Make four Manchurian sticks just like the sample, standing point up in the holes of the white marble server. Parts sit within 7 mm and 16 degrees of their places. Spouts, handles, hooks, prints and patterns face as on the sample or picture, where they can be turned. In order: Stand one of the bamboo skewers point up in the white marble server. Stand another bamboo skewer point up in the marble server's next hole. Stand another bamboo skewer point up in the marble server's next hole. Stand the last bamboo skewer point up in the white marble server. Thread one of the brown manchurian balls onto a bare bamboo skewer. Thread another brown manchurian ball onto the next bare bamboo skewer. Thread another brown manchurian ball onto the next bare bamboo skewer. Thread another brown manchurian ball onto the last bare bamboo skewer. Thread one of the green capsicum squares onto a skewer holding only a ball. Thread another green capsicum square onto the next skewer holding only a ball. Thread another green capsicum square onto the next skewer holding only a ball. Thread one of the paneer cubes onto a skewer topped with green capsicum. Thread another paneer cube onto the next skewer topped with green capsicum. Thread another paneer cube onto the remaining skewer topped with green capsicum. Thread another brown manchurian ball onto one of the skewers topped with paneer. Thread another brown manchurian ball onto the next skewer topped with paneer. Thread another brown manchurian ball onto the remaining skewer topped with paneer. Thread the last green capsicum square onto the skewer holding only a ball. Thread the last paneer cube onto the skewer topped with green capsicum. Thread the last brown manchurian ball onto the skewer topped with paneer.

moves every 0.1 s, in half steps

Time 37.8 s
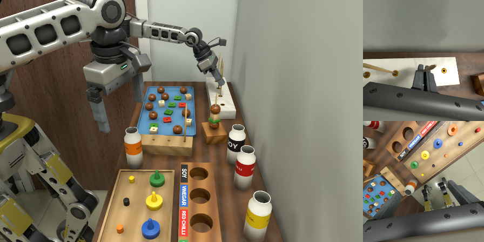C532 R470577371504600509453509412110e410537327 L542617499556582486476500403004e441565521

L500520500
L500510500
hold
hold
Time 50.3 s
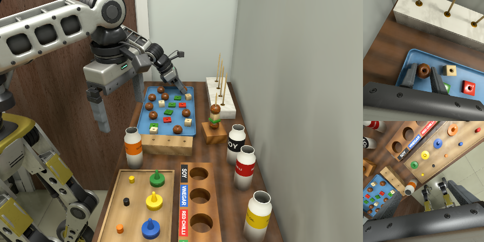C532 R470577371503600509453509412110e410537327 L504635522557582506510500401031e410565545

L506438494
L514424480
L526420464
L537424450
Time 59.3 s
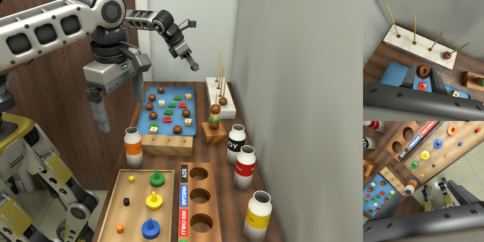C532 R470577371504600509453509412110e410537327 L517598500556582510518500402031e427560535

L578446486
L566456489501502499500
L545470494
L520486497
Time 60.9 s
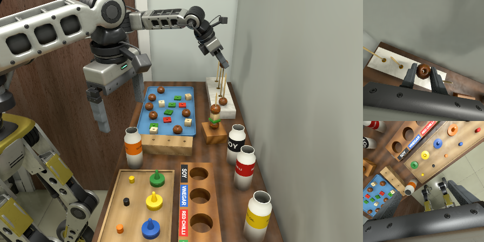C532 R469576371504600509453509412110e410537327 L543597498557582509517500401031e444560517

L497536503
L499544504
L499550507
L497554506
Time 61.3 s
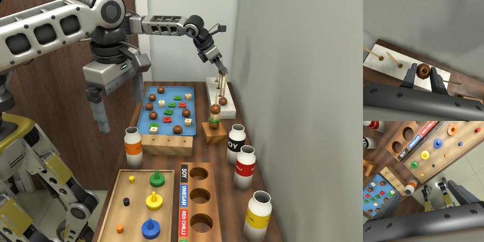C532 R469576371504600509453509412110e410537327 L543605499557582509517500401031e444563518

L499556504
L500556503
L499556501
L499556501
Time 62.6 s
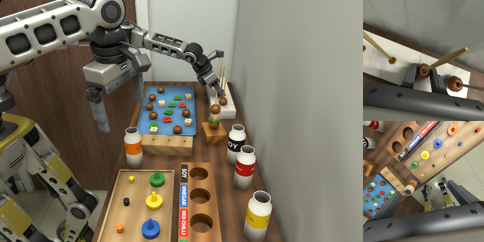C532 R469577371504600509453509412110e410537327 L543628499557581509517500401031e444571516

L497506500
L500502500
L500498500
L497496500
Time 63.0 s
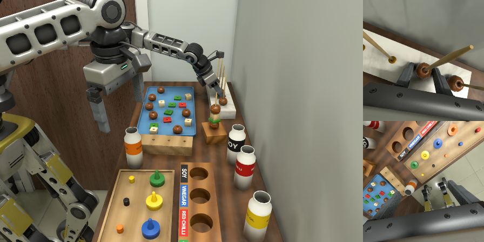C532 R470577371503600509453509412110e410537327 L542628499556582509516500401045e444571516

L480494497
L456492491
L435492478500502500500
L422494463500504500500
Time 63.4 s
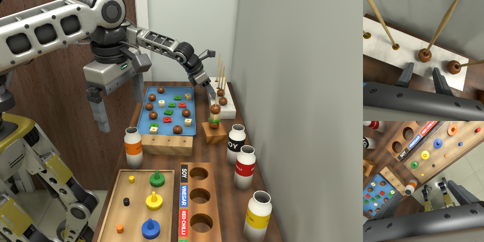C532 R470576371503600509453509412110e410537327 L532626496557582509516500401045e439570523

L420496445500504500500
L423498430500504500500
L427500423500504500500
L431500425499504501500e501498499
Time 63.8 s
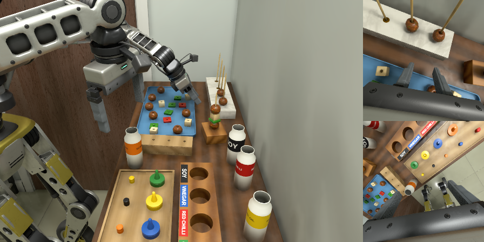C532 R470577371503600509453509412110e410537327 L515626481557582507513500401045e434570529

L441498434499504501500e507498493
L454498447500504500500e508498491
L474502469
L491500489
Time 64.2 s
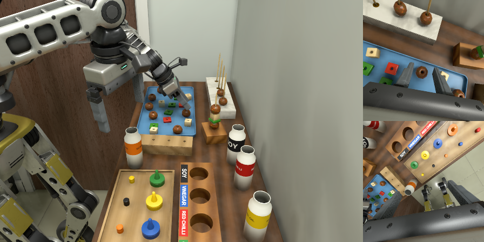C532 R470577371503600509453509412110e410537327 L507626472558582506511500401045e435569528

hold
hold
L500518500
L500536500
L500542500
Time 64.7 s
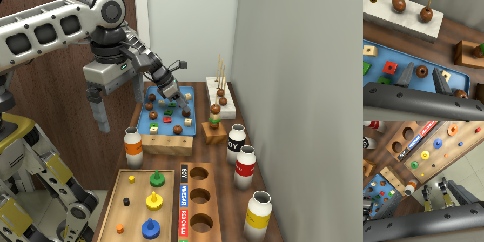C532 R470577371504600509453509412110e410537327 L506630471557582506511500401045e436571527

L501534501
L500524500
L500516500
L500510500
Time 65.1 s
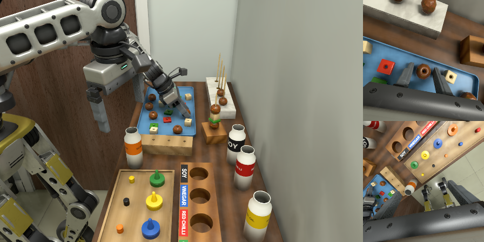C532 R470577371504600509453509412110e410537327 L507635472557582506511500401045e436573526

hold
hold
hold
L500500500500500500484
hold
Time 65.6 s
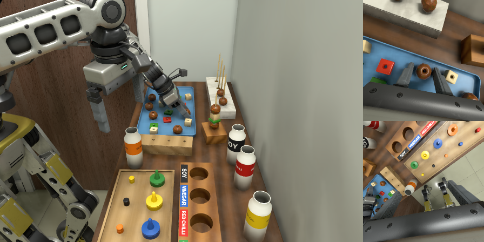C532 R470577371504600509453509412110e410537327 L507636472557582506511500401036e436573526

hold
hold
L500484500
L500460500500500500496
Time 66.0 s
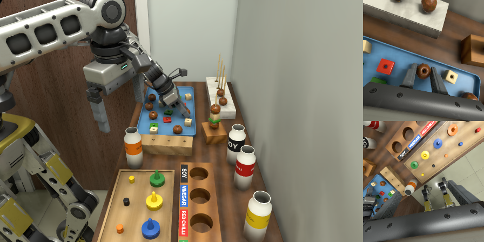C532 R470577371503600509453509412110e410537327 L507635472557582506511500401031e436573526

L507434510
L516420529
L525418549
L535426565
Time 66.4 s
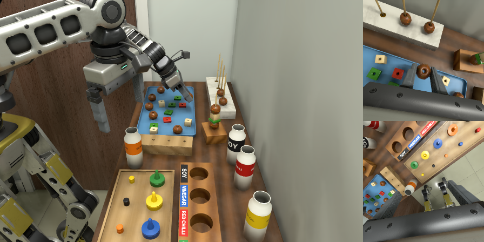C532 R470577371504600509453509412110e410537327 L510619477557582506511500401031e433567530

L542432574
L545438577
L545442580e489478511
L545444580
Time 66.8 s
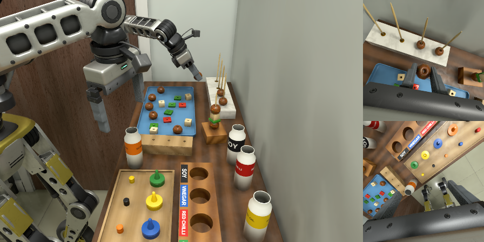C532 R470576371504600509453509412110e410537327 L519605494557582506511500401031e430563533

L544442581
L544444581
L542448574
L535456562
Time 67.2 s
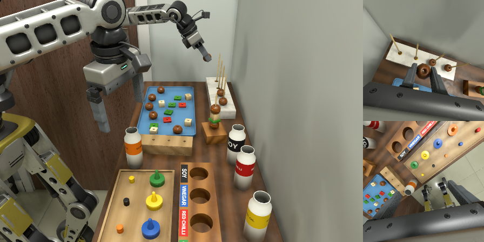C532 R470577371503600509453509412110e410537327 L529593512557582506511500401031e431560533

L525468541
L510486518
hold
L500500500
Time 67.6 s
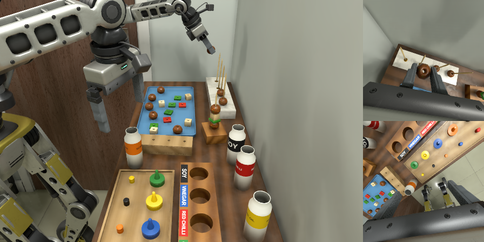C532 R470577371504600509453509412110e410537327 L532588517557582506511500401031e432559531

hold
L518500501
L550500504
L561508503
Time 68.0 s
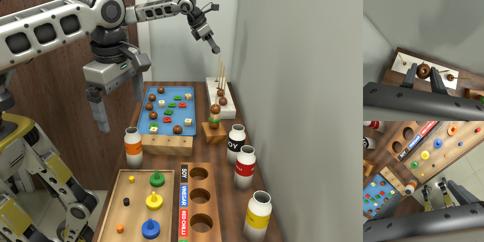C532 R470576371504600509453509412110e410537327 L539589518557582506510500401031e436558527

L551522502
L531530505
L514530503
L503528500500500500500
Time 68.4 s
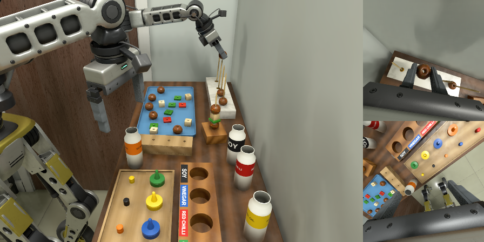C532 R470577371504600509453509412110e410537327 L544595518557582506511500401031e442560520

L497526500
L494530500
L494538500
L493548502
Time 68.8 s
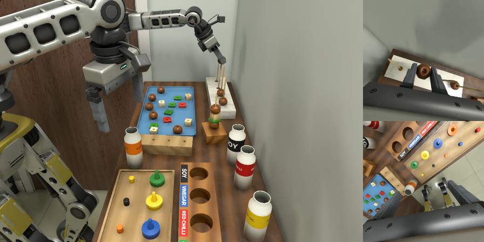C532 R469576371504600509453509412110e410537327 L544600518558581506510500401031e441562522

L493554502
L493556502
L496558501
L499558501
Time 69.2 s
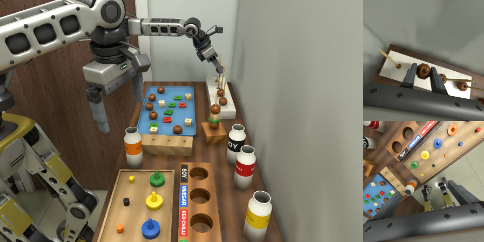C532 R469577371504600509453509412110e410537327 L543611518558581506511500401031e439566523

L499558501
L499558501
L499558501
L499558501
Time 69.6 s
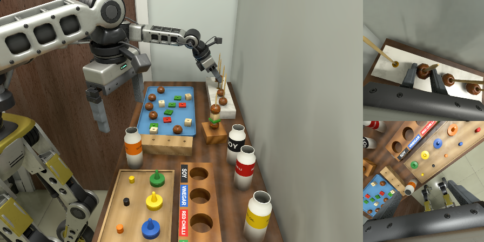C532 R469576371504600509453509412110e410537327 L543621518558581506511500401031e439570523

L500558500
L499546501
L499526501
L499512501
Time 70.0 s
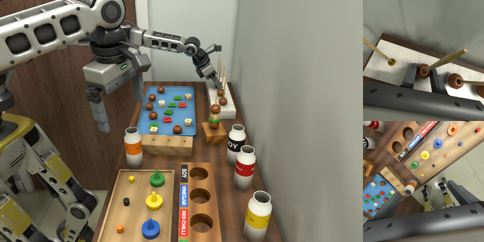C532 R469576371504600509453509412110e410537327 L543628518558581506511500401031e440573521

hold
hold
L500506500500500503514
L500504500
L500500500
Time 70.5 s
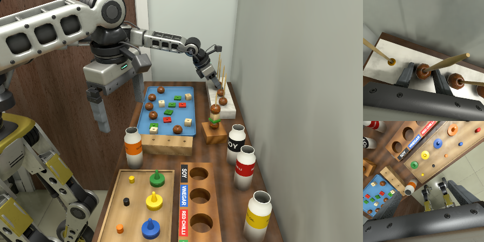C532 R470577371503600509453509412110e410537327 L543628518557582506511500401045e440573521

L496494499
L480494497e485484524
L460494498500498500500e471484541
L438494498500488500500
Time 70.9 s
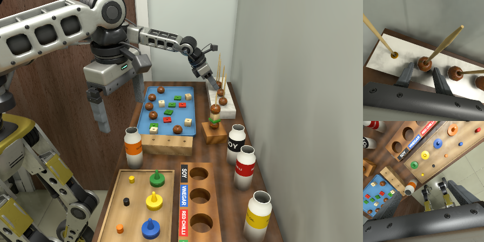C532 R470577371503600509453509412110e410537327 L537627517557582507512500401045e437571526

L419494500500478500500
L408496503500470500500
L404498507500466500500
L403500511499466501500
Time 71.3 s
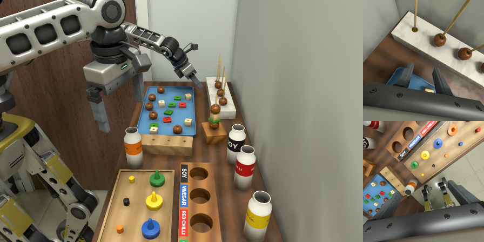C532 R470576371503600509453509412110e410537327 L516626518554582520534500406045e424568537

L403500514499466501500
L404500513500466500500
L403500511501466501500
L404500513500466503500
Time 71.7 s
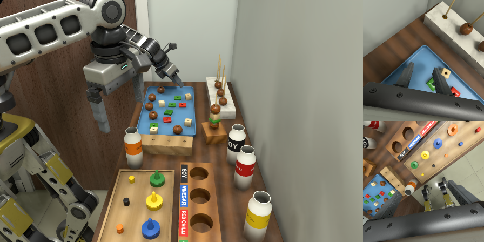C532 R470577371503600509453509412110e410537327 L495626521548582532557500418045e413566544

L407500513499466501500
L418500513500472500500
L435500509501478501500
L463500506500486503500
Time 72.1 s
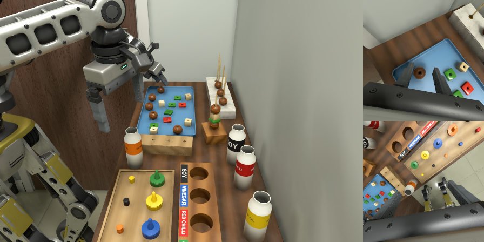C532 R469577371503600509453509412110e410537327 L479626523541582541571500430045e405564547

hold
L500500500
L501500499500500500500
L500500500
L500504500
L500520500
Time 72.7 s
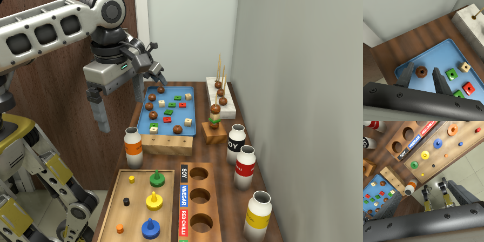C532 R470577371504600509453509412110e410537327 L479626523540582541572500431045e405564548

L499536499
L500538500
L500532500
L500526500
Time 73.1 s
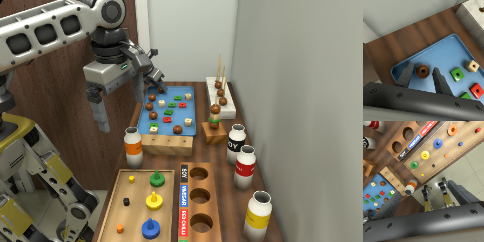C532 R470577371504600509453509412110e410537327 L479633523540582541572500431045e406565547

L500518500
L500508500
hold
hold
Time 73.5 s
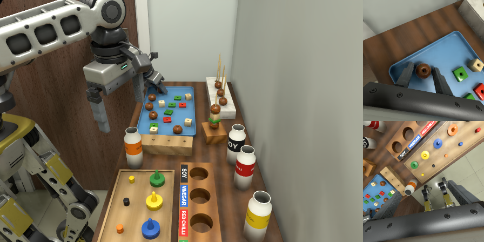C532 R470577371504600509453509412110e410537327 L478636523540582541572500431045e407566547

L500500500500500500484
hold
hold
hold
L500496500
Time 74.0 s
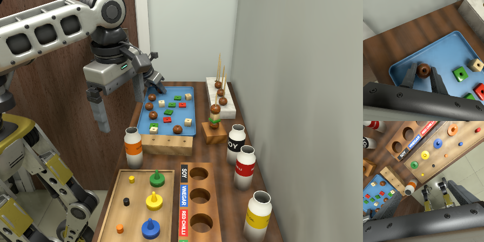C532 R470577371504600509453509412110e410537327 L479636523540582541572500431031e407566547

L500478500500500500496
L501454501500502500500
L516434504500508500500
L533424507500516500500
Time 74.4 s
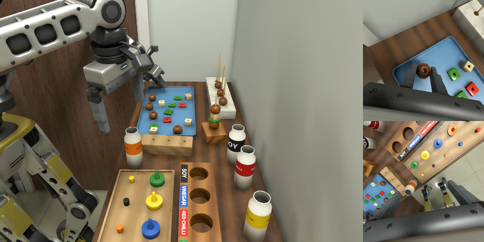C532 R470577371504600509453509412110e410537327 L480627523541582540570500429031e405564548

L553426512500520500500
L567434515500522500500
L577442516500524500500
L581446517501524499500
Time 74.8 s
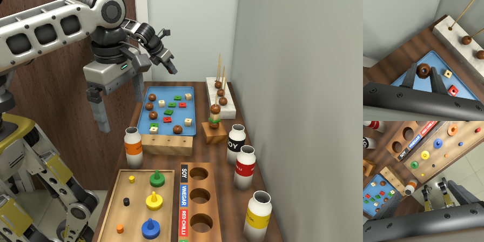C532 R470577371504600509453509412110e410537327 L493612526546582532557500418031e407563547

L581448517501524499500
Re500498500 L581450517500524500500e541494481
L582450516500524500500
L584450517501522499500
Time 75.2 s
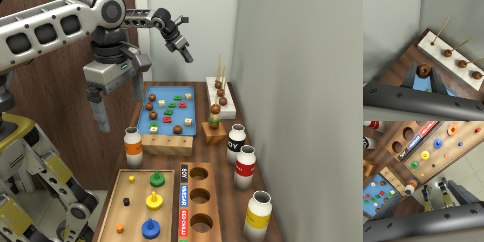C532 R470576371504600509453509412110e409537327 L511601530552582523542500409031e416563543

L581454517501522499500
L578452517501522499500
L568458516501520499500
L553468512501516499500
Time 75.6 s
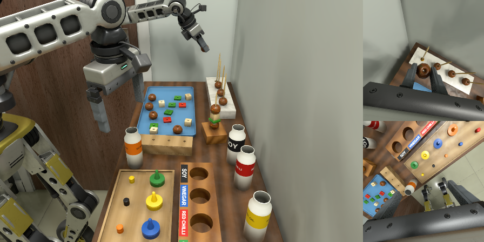C532 R470577371504600509453509412110e409537327 L528591534555582515527500404031e428561535

L530482507
L510494501500502500500
L501500501
hold
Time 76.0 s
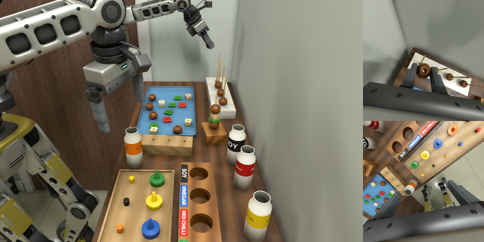C532 R470577371504600509453509412110e409537327 L532588535556582513523500403031e432560532

L504500501
L533500507
L558502512
L555516509
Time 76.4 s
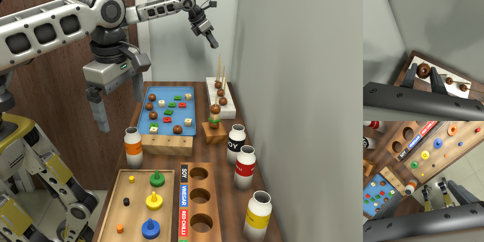C532 R470576371504600509453509412110e409537327 L539589536555582513523499403031e438559525

L538530506501500499500
L520532505
L506528503
L500526500
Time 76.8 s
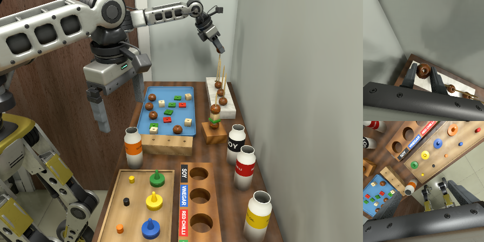C532 R470577371504600509453509412110e409537327 L544595537556582513523500403031e443560519

L497528500
L494534500
L493542502
L493548502
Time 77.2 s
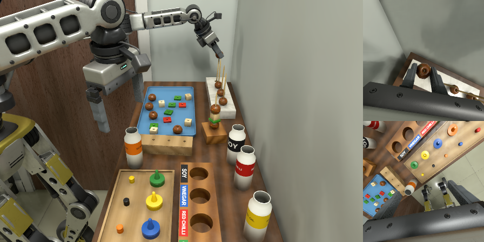C532 R469576371504600509453509412110e409537327 L543601537556582513523500403031e441564522

L493552502
L496556501
L499556501
L499556501
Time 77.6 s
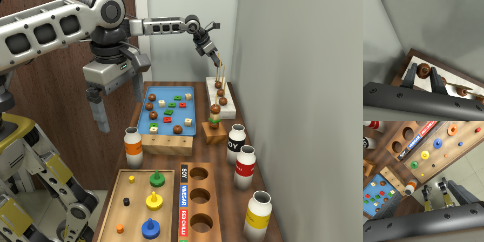C532 R469577371504600509453509412110e409537327 L542611537557581513523500403031e440568523

L497556500
L500556500
L500556500
L500556500
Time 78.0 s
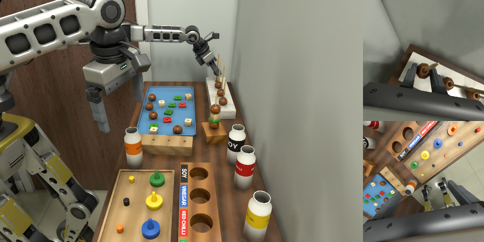C532 R469577371504600509453509412110e409537327 L542621537556582513523500403031e440572522

L499552501
L499536499
hold
hold
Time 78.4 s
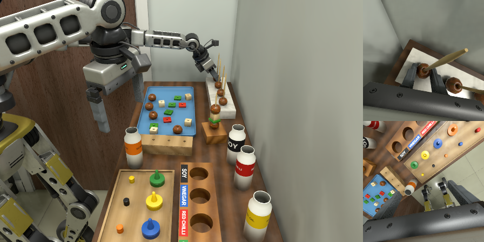C532 R469576371504600509453509412110e409537327 L542628537556582513523500403031e440575521

L499506501500500503510
L500504500
L500502500
L497494500
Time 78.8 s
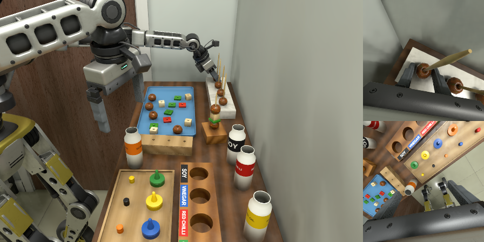C532 R470577371503600509453509412110e409537327 L542628537555582513523500403041e441575520

L482492496
L462492491
L440494478
L429494464
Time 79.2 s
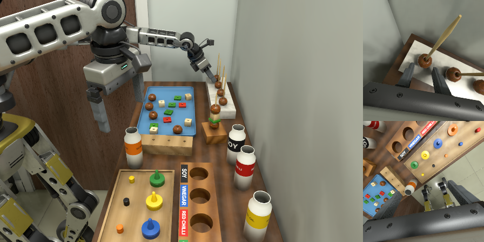C532 R470577371503600509453509412110e409537327 L535627534556582513523500403041e432573530

L423496450499502499500
L421500443500506500500
L421502440499516501500
L421502440499526501500
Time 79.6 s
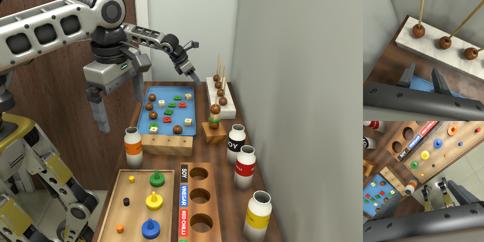C532 R470577371503600509453509412110e409537327 L517626523557582510518500402041e419570541

L423500439500532500500
L426500442500532500500
L436500449499528501500
L448502458499524501500
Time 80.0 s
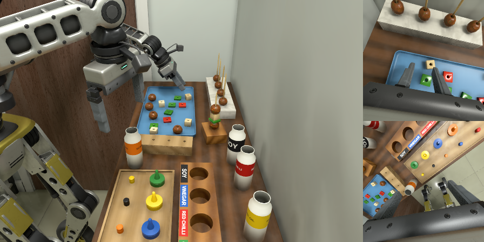C532 R470577371503600509453509412110e409537327 L501626511558582498496500400041e408565546

L473502476
hold
L499500499
hold
